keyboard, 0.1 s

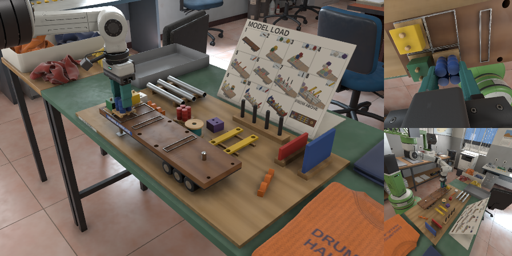R -214 477 963, 0 100 0, 65 0 -76, 39. Base. Camera 606, -1 51 86, 100 2 0

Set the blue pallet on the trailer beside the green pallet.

> f2 x9
